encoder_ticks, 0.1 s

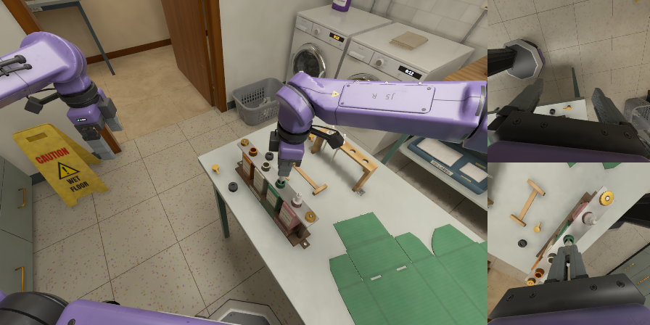R joints 123 23 64 100 92 89 130, 466 -48 212, 1 0 -100, -100 -1 -1, 11. L joints 151 69 36 103 -35 -111 -11, 465 402 256, 0 0 -100, 95 31 0, 93. Torso joints 800. Base. Camera 126 10 649, 62 8 -78, 13 -99 0
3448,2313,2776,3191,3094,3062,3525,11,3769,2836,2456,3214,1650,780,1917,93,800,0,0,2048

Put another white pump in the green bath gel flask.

3425,2312,2766,3199,3080,3033,3546,0,3769,2836,2456,3214,1650,779,1917,93,800,0,0,2048
